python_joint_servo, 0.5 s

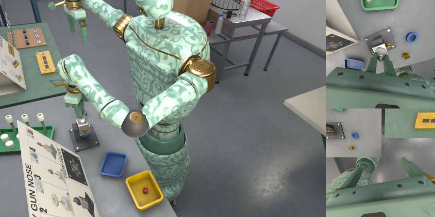R joints 154 75 -101 132 -106 142 -173, 298 -311 314, 0 1 -100, 0 -100 -1, 110. L joints 89 7 -70 93 132 -139 -92, 463 -15 147, 0 0 -100, -73 -68 0, 18. Torso joints 266. Base. Camera 719 691 821, -53 -53 -66, -75 65 9
right.servo_j([2.681, 1.309, -1.761, 2.301, -1.858, 2.470, -3.011])
right.gripper.move(0.110)
left.servo_j([1.548, 0.125, -1.225, 1.623, 2.297, -2.428, -1.604])
left.gripper.move(0.018)
torso.move(0.266)
base.move(0.000, 0.000, 0.000)

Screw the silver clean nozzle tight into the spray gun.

right.servo_j([2.679, 1.308, -1.762, 2.301, -1.858, 2.468, -3.009])
left.servo_j([1.488, 0.103, -1.155, 1.621, 2.330, -2.556, -2.603])
left.gripper.move(0.000)
